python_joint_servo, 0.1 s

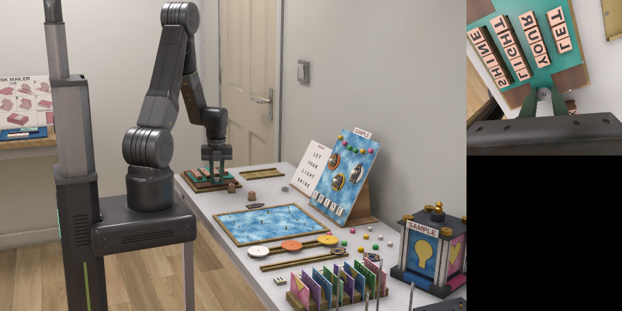R joints -48 39 113 1 28 153, 347 224 41, 0 1 -100, 96 -28 0, 23. Torso joints 463. Base. Camera -217 -1478 653, 33 90 -28, 94 -35 -1
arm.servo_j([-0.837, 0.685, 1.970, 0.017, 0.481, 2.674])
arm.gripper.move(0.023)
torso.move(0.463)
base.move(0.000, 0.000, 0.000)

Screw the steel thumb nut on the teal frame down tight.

arm.servo_j([-0.836, 0.687, 1.972, 0.007, 0.483, 2.881])
arm.gripper.move(0.000)
